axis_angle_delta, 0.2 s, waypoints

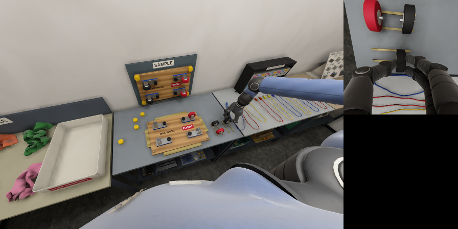R 565 -604 82, 8 -1 -100, 99 7 8, 15, tips 0 -19 175, 15 19 178, -15 19 178. Camera 128 -27 856, 60 -13 -79, -22 -98 -1

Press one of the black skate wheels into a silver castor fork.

position: -0.2 1.6 3.5; rotation: -0.01 0.05 1.00 4.9; gripper: 0.0; thumb: 0.0 3.7 -2.2; index: 0.0 -3.1 -1.5; middle: 0.0 -3.1 -1.5
